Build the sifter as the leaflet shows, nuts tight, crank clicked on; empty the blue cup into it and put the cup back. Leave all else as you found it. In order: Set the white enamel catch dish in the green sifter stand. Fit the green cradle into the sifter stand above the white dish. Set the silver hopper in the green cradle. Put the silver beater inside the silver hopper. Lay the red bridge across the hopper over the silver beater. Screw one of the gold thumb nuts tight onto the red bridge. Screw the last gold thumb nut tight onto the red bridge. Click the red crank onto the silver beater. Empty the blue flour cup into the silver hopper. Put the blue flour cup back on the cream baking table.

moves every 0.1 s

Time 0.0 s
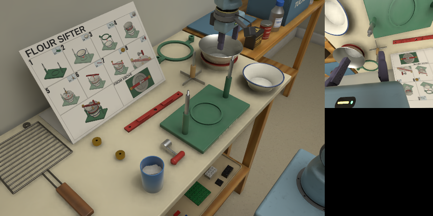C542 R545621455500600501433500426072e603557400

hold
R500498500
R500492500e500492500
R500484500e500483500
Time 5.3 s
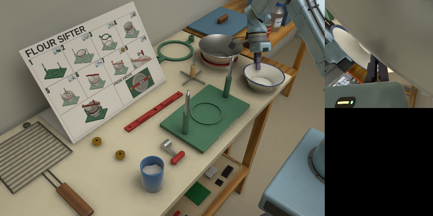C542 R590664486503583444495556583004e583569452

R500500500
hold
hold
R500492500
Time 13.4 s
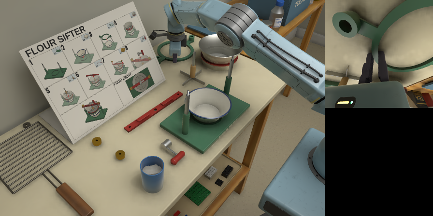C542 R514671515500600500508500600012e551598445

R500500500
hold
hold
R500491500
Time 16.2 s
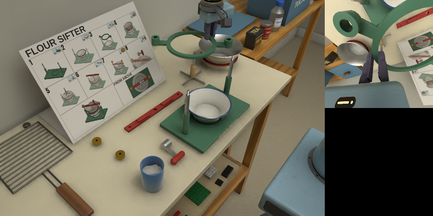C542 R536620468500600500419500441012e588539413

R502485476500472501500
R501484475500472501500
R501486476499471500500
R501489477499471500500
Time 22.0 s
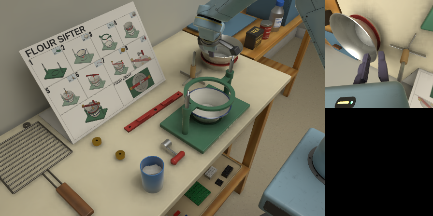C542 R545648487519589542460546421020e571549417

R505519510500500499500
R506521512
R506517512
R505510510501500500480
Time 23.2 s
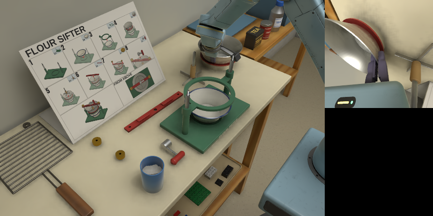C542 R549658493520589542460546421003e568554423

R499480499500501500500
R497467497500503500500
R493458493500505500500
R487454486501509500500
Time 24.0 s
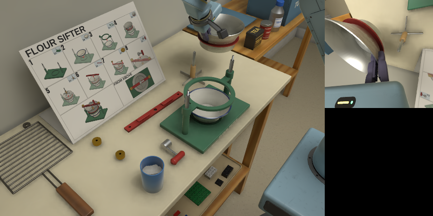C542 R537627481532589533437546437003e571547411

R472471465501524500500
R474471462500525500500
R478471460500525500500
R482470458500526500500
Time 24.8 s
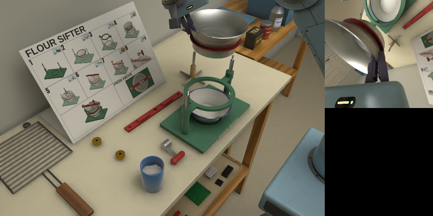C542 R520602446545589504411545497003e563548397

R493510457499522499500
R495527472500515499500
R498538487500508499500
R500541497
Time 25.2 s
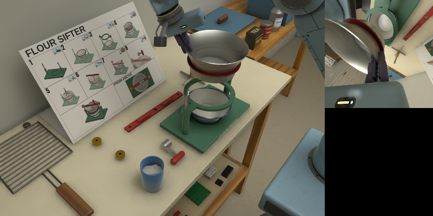C542 R517612433544589493413545518003e561549393

R500540500
R500532500
R500521500e495504504
R501511500
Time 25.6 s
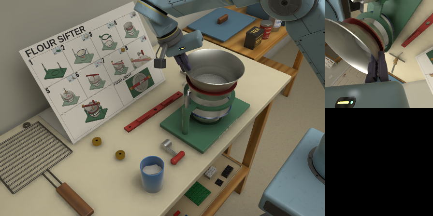C542 R517626433545589493413545518003e558551394

hold
R500499500
hold
R500501500
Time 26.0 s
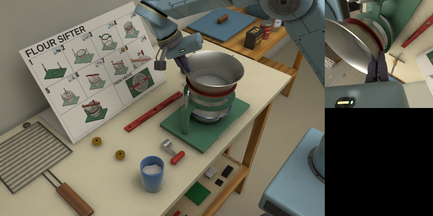C542 R517627433545589493413545518003e557551395

R500508501500500499500
R500515502500500498500
R500521502
R500522501
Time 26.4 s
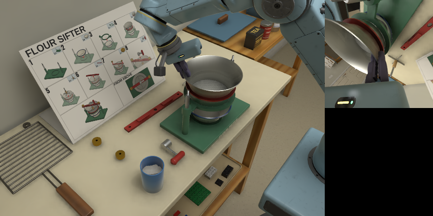C542 R517633434546589493413546518003e555554395

R500517500
R500511500
R500506500
R500502500500500500514
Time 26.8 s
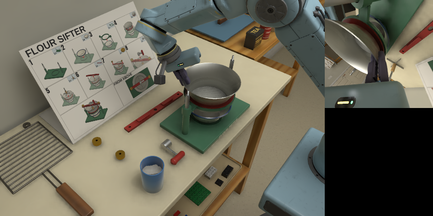C542 R517638434546589492413546518003e553556396

R500500500500500500500
hold
hold
hold
hold
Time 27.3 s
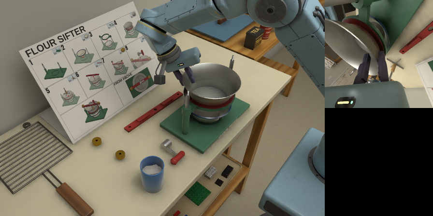C542 R517638434546589492413546518020e553556396

R495495501
R489487502
R487475502
R489468504500500501506
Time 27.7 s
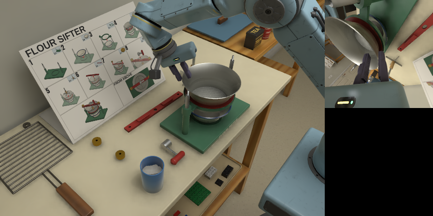C542 R513633434546588492413547518020e553556396

R497474517501503505500
R506486533502505509500
R511499543503506511500
R512507547504507512500
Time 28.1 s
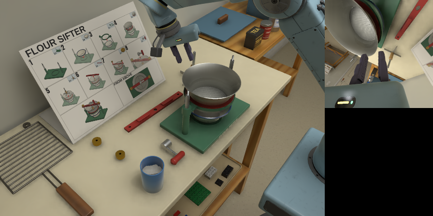C542 R515626446535593493410536525026e557553401

R512511548504508513500
R512510548504508513500
R512510547504507513500
R511510547504507512500
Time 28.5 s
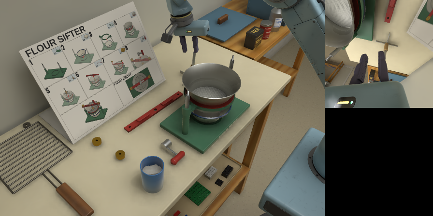C542 R520630467516599495409516537026e562553411

R511509544504507511500
R510510539504506511500
R507511526503504507500
R503512513501502503500
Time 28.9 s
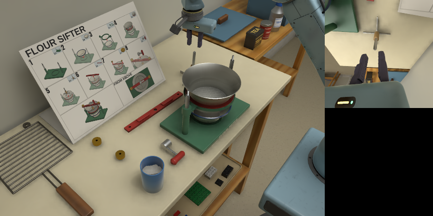C542 R525635483502600500411501546026e565554419

R500508503
hold
hold
hold
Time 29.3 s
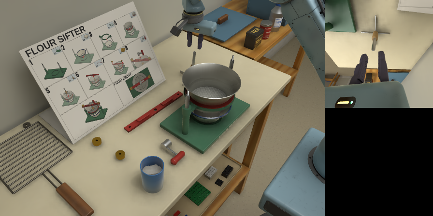C542 R525637484501600500411501546026e565555420

R500506500500500501500
R501513500
R502519499
R502523499
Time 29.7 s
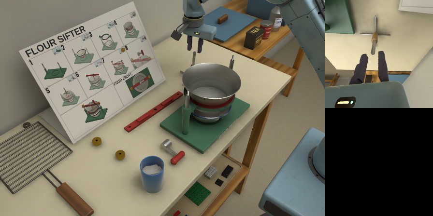C542 R525642484500600500411500546026e564556421

R502524499
R502524499
R503518499
R503511499500500500474
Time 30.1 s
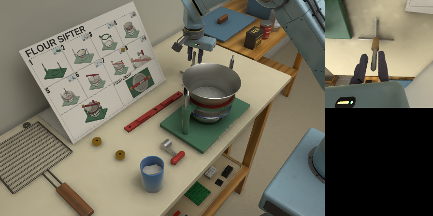C542 R526651483500600500411500546026e562559423

R503505498
hold
hold
R500500500
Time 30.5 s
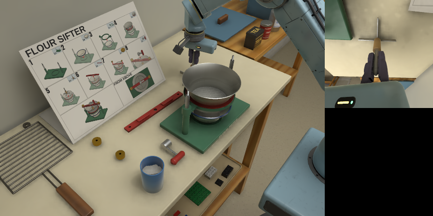C542 R527653483500600500411500546009e562559423

hold
hold
R500492500
R500482500
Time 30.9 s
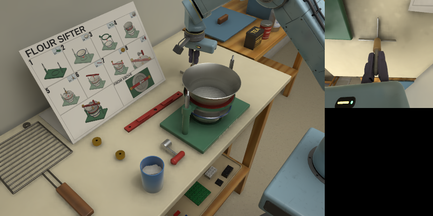C542 R527652483500600500411500546008e563558423

R500469500
R500460500
R500453499
R500450499
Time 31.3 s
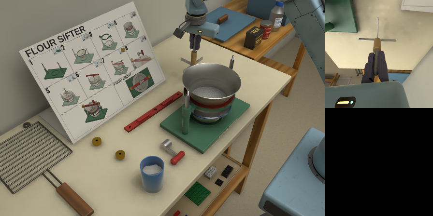C542 R527635483500600500411500546008e567553419

R501451496
R502451491
R503455482
R504462473
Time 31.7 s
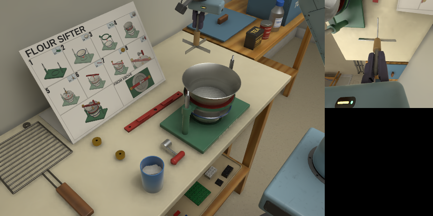C542 R528614479500600500411500546008e573546413

R506472462
R507483454
R507495452
R508501451500500501500
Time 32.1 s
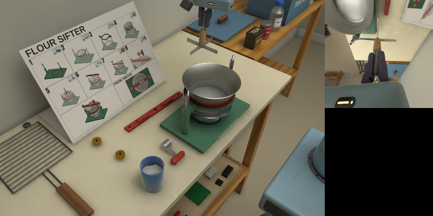C542 R530606460500600500411500546008e583537400

R508504450
R508505451
R507506454
R507506460
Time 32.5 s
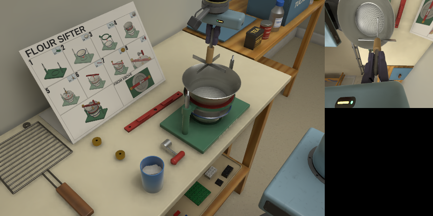C542 R533609439499600501411499546008e594531390

R505508473
R502510486
R500507495
hold
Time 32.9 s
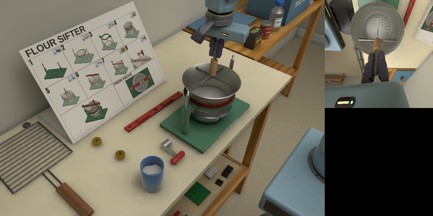C542 R534612431499600501411499546008e597530388

hold
hold
R500508500
R500518500
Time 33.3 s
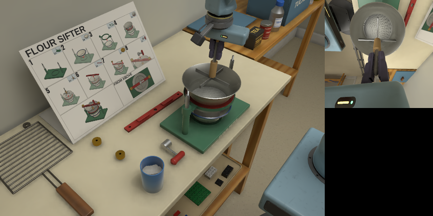C542 R534614431499600501411499546008e596530388

R499527500499500499500
R499532501
R500533501
R501528500
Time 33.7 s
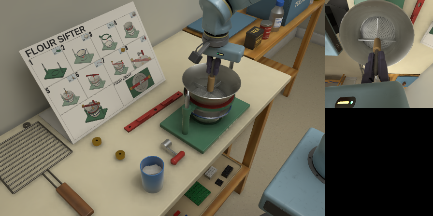C542 R534628431500600499411500546008e590533390

R500520499
R500512500
R500505500
R500502500500500500517
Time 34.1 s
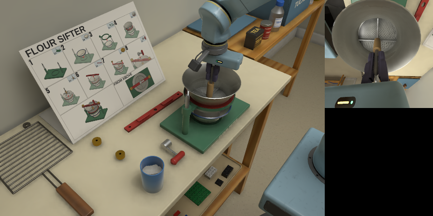C542 R534632431500600500411500546009e587534391

hold
hold
hold
hold
hold
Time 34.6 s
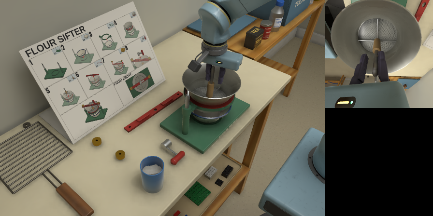C542 R534633431500600499411500546026e586534391

R498491501501500500500
R496481502
R496469502
R495460502500500501510
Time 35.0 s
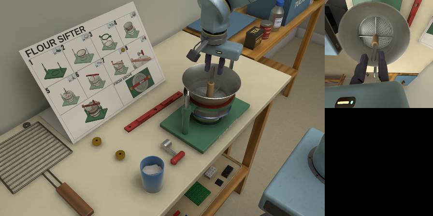C542 R532623432500600500411499546026e589533390

R488461500500501501500
R479473499500503500500
R466495499500506499500
R457516499500508499500
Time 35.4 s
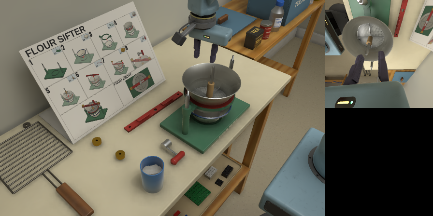C542 R522615432500600500414499552036e587533389

R451526498500508500500
R451527498500508500500
R453526498500508500500
R452528498500508500500
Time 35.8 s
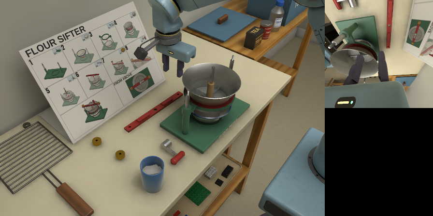C542 R501626431501600500421500562036e567544391

R455531498501508501500
R458536498501508501500
R466541499500506500500
R472546499500504500500
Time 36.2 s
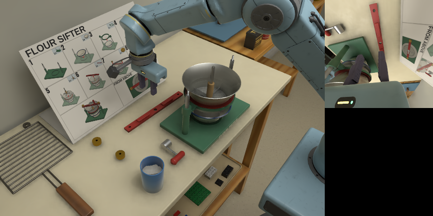C542 R484642431501600500428500570036e550558393

R483545500500503501500
R491542500
R496533501
R498524500
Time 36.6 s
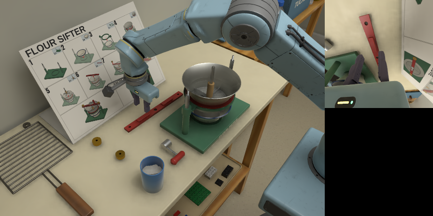C542 R480658431500600500430500571036e542568394

R500512500
hold
hold
hold
R500506500
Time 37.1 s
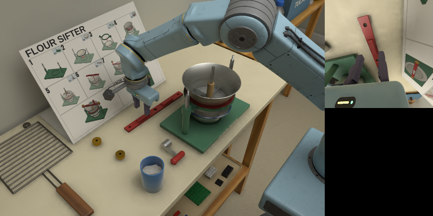C542 R480660431500600500430500571036e541569395

R500512500
R500518499500501500500
R501521499
R502518498
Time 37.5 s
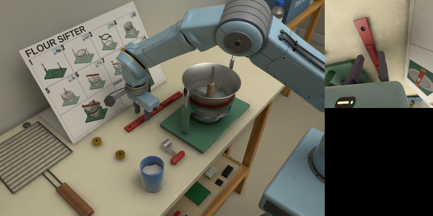C542 R480667431500600500430500572036e539572395

R503513498500500500464
R503505498
R501501498
hold
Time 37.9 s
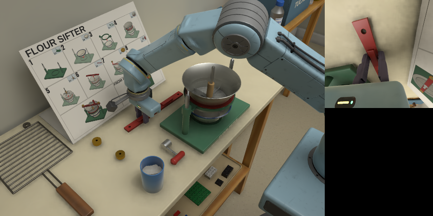C542 R481671430500600500430500572021e538573395

R500500500
hold
hold
R500491500
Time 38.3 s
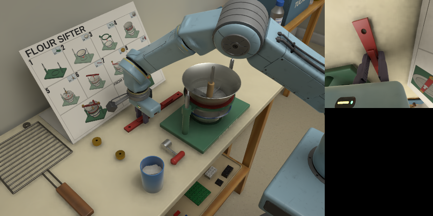C542 R481671430500600500430500572021e538573395

R500481500
R500467499
R500457499
R503450499
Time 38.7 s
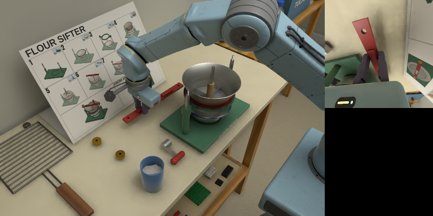C542 R481658430499600500430499572021e542567393

R507449499
R513450498500499499500
R519452497
R526457496
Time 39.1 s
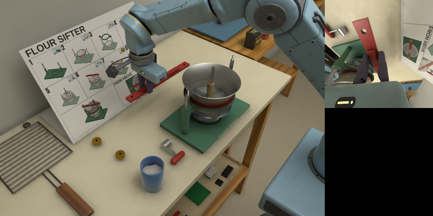C542 R486636429500600500430500571021e552555391

R533461494500499500500
R538466493
R543469492500499500500
R544473492499498499500
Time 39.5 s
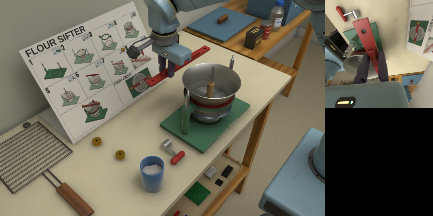C542 R502621426499600501429499570021e569542387

R545476493
R543484493500499499500
R538492493
R524504495500499500500
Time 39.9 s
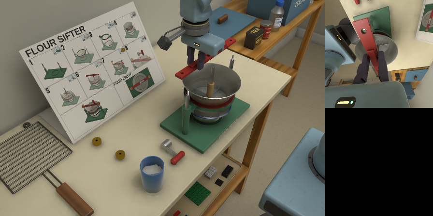C542 R521613422500600500427500568021e587533385

R510512499
R502511500
R500504500500500499500
hold
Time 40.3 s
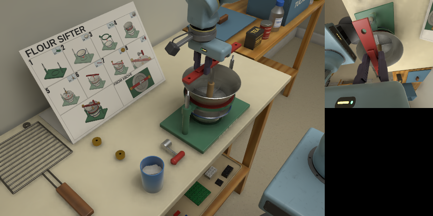C542 R523617421500600500427500568021e588533385

hold
R500505500501499500500
R500510500
R500513500
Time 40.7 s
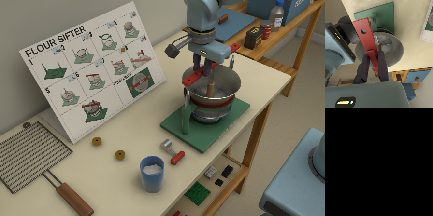C542 R523619421500600500426500567021e587533385

R500512500
R500512500
R500511500
R500510500
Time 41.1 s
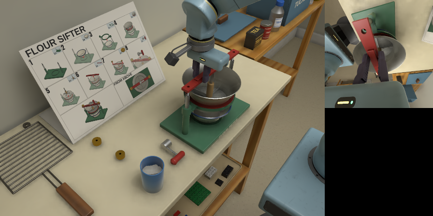C542 R523624422500600501426500567021e585534385

R500508500500500499500
R500504500
hold
hold
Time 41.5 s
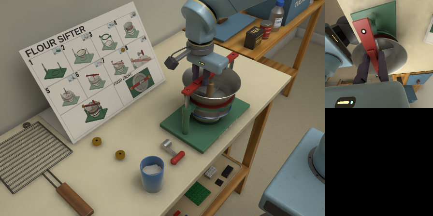C542 R523626422501600500426500567021e583535385

hold
R500503500
R500506500
R500506500
R500504500
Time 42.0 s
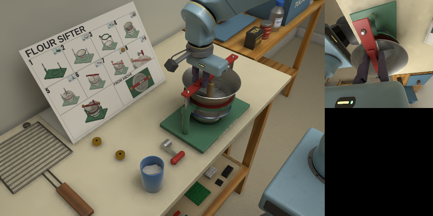C542 R523628422501600500426500567021e582535385

R500503500
R500502500500500500515
hold
hold
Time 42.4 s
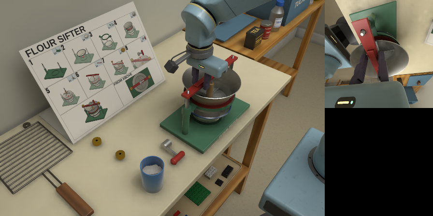C542 R523629422501600500426500567032e582535385

hold
hold
hold
R498492502
R495483503
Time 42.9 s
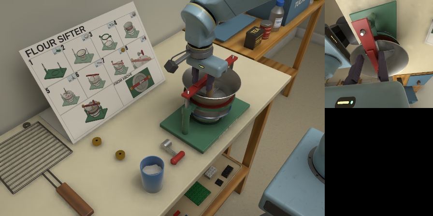C542 R523628422501600500426500567036e582535385

R493472502501498500500
R489468499501494500506
R474482494500486500500
R459503490500478500500
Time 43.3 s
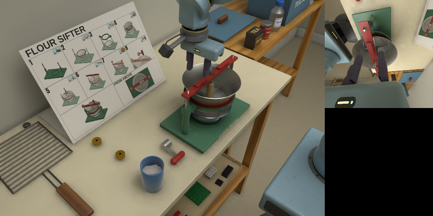C542 R517617421500600501419500559042e582535385

R452515488500474500500
R454516487500474500500
R455516484499474500500
R456517480499473500500
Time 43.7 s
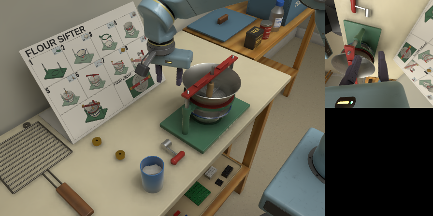C542 R496624416501600501403501524042e566544387

R459516476500473500500
R461516472500473500500
R464517467500473500500
R467518464500474500500
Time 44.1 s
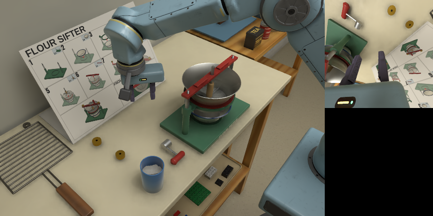C542 R478631404501600501402501482042e553554386

R470522465500476501500
R473527468500478501500
R479535474500482500500
R485539481500487500500
